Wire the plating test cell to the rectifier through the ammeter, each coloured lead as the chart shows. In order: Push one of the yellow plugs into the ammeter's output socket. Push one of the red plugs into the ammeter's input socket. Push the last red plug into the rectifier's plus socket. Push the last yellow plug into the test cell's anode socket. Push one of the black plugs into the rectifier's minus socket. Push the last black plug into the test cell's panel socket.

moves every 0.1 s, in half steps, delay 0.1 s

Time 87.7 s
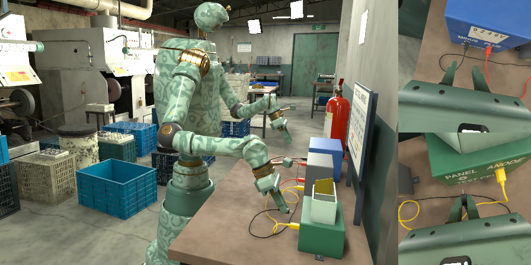C514 R564618472547586481464499407013e471566510 L606598607547586482464501407036e551573680

hold
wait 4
R502500497
R508498493
R513496490502500501500e518502499
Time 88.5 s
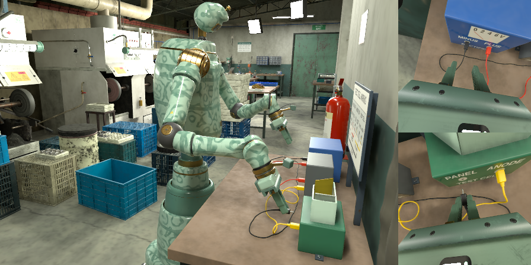C514 R564618472547586481465499407013e472567510 L606598607547586482464501407036e551573680

R515496487503502500500e522502497
R516498490
R515500491
R516498492
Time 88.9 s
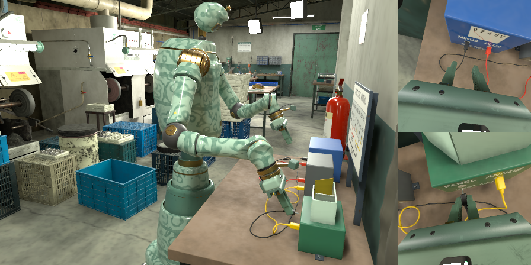C514 R567618469546587482464500407013e476567509 L606599607547586482464501407036e551573680

R518498494
R522498492498500499500
R526500490
R526500490498500496500
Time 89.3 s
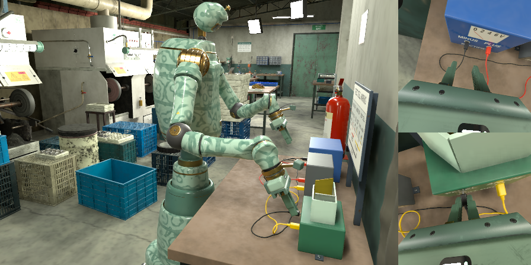C514 R570618468546587482464500407013e479567508 L606598607547586482464501407036e551573680

R527500488
R523500490
R523500490
hold
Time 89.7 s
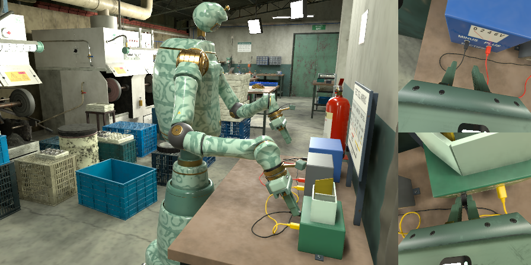C514 R571618468545587482464500407013e482567508 L605598608547586482464501407036e551573680

hold
R516500492
R509500495
R503500500500500497500
R499498502
